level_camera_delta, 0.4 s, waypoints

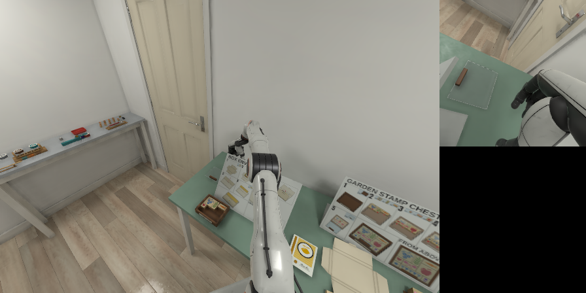R 120 718 853, 14 98 -16, -61 22 76, 44, tips 22 21 177, 21 112 178, 9 62 106, -14 57 94, -30 55 85. Base. Camera 845, 0 57 82, 100 0 0

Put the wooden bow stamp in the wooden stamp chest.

R593542441508449520499t500500500r500500499l500500500 B500500500
